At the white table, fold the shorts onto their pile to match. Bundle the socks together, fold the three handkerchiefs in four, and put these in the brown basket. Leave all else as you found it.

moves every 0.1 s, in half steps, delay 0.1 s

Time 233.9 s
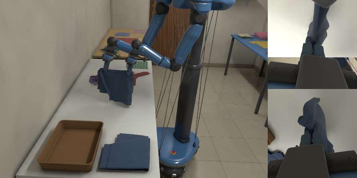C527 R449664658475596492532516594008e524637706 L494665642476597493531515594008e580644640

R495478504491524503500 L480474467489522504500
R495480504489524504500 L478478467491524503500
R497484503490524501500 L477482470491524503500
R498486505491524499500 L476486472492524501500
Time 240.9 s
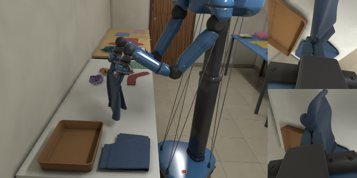C527 R465656623470595491591531527008e546637658 L479656577470595491591531527008e570633578

B507567478
B507568477
B507569477
B507569477
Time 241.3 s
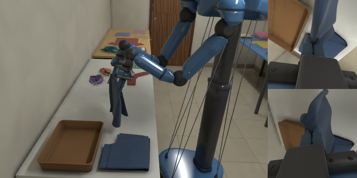C527 R471656604470595493593531521008e555637634 L482656558469595493593531521008e572633552

B507569477
B507568477
B506567477
B506566478
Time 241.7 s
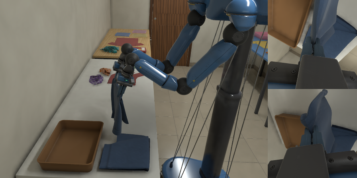C527 R476656585469595495594531514007e561637609 L483656538469595495594531514008e573633526

B506565479
B506563479
B506561479
B506559480
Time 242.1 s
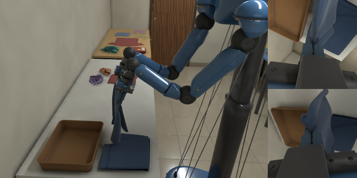C527 R479656567469595497595531508007e566637584 L483656519469595497595531508008e572633501

B505556482
B505552483
B505548484
B504545485
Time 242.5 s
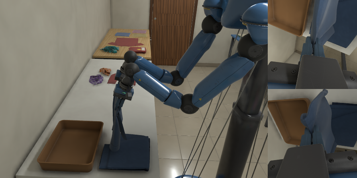C527 R481656550469595499595531503007e569637563 L482656502469595499595531503008e570633480

B503542486
B503537487
B503533489
B503528491
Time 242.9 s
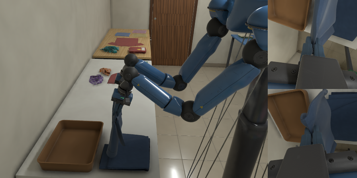C527 R482656538469595501595531498007e570637547 L481656490469595501595531498008e568633464

B502524492
B502519494
B501514495
B501508497
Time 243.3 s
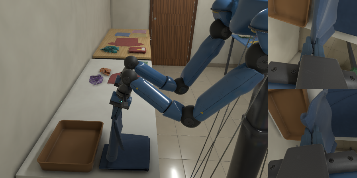C527 R482656531469595501595531496007e571637538 L480656483469595501595531496008e566633455

B500504499
hold
hold
hold
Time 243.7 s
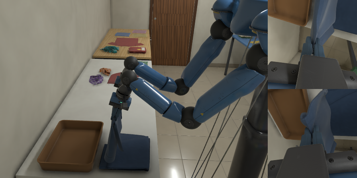C527 R482656530469595501595531496007e571637536 L480656482469595501595531495008e566633452

hold
hold
hold
hold
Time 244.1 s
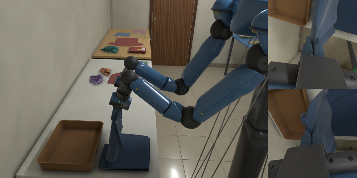C527 R482656530469595501595531496007e571637536 L480656482469595501595531495008e566633453

hold
hold
hold
hold
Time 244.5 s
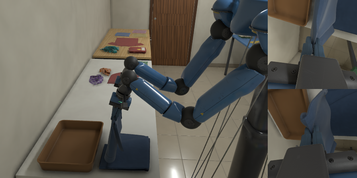C527 R482656530469595501595531496007e571637536 L480656482469595501595531495008e566633453

hold
hold
hold
R491502499 L491502499
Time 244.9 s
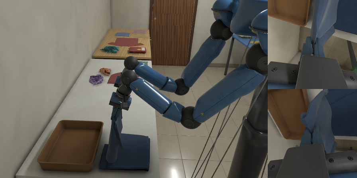C527 R482656530469595501595531496007e571637536 L480656482469595501595531495008e566633453

R482506496 L482506496
R477508493 L477508493
R475508494 L476508491
R475508494501498502500 L474508492499498503500
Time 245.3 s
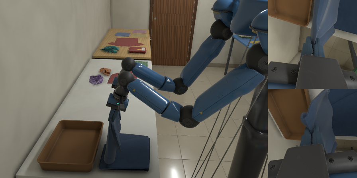C527 R477658529469595501595531495007e568636536 L476658481469595501595531495008e564631452

R475508494 L476510491
R475508494 L477510493
R475510496499500503500 L477508493
R480514496 L478512493501500502500
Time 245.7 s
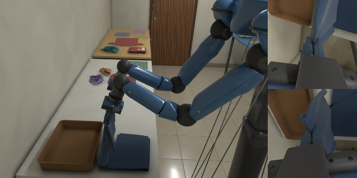C527 R472660527468595501595532497007e565634535 L470661479468595501595532496008e561629452

R486516496 L487518494
R497522497501500504500 L499522496499500504500
R506526498500500506500 L508526497498500507500
R515530499500500506500 L514530497
